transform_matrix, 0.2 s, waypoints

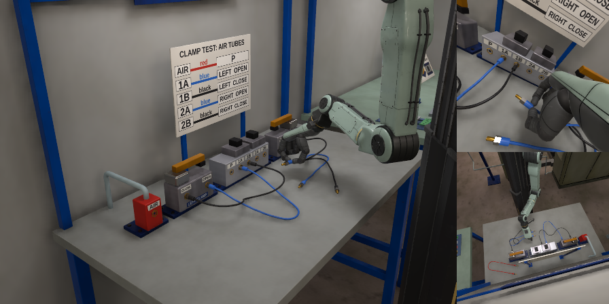R 309 -322 57, 8 13 -99, 76 -65 -2, 0, tips 22 43 128, 26 66 130, 8 53 77, -13 50 68. Base. Camera 407 1104 689, 9 -92 -38, -100 -8 -2
matrix: 0.642 0.762 0.079 0.309 0.752 -0.647 0.130 -0.322 0.150 -0.024 -0.988 0.057; gripper: 0.000; thumb: 0.022 0.043 0.128; index: 0.026 0.066 0.130; middle: 0.008 0.053 0.077; ring: -0.013 0.050 0.068
base: 0.000 0.000 0.000

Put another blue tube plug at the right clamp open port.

matrix: 0.753 0.652 0.091 0.304 0.640 -0.758 0.126 -0.339 0.151 -0.036 -0.988 0.067; thumb: 0.024 0.059 0.120; index: 0.028 0.051 0.122; middle: 0.008 0.054 0.076; ring: -0.013 0.052 0.068
